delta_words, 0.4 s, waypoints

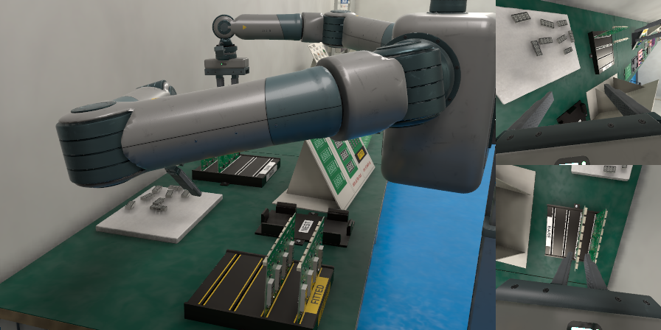R -55 332 1575, 5 100 -2, -95 6 31, 30. L -97 370 1151, 31 71 63, 31 -71 64, 128. Base. Camera 516, 0 30 95, 100 -1 0

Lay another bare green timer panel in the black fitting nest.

R right 4 down 58 away 2 tipaway 0 L left 3 down 2 away 2 tipaway 0 B500500500
